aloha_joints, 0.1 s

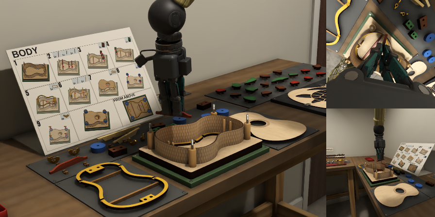R joints 138 8 29 118 -52 -39 52, 626 -55 1017, 3 -9 -100, 19 -98 10, 6. Torso joints 711. Base. Camera -67 938 1437, 56 -76 -33, -81 -58 -4
[2.413, 0.133, 0.510, 2.053, -0.906, -0.687, 0.911, 0.05, 0.711, 0.000, 0.000, 0.000]

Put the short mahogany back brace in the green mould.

[2.467, 0.109, 0.415, 2.145, -0.859, -0.619, 1.110, 0.00, 0.711, 0.000, 0.000, 0.000]
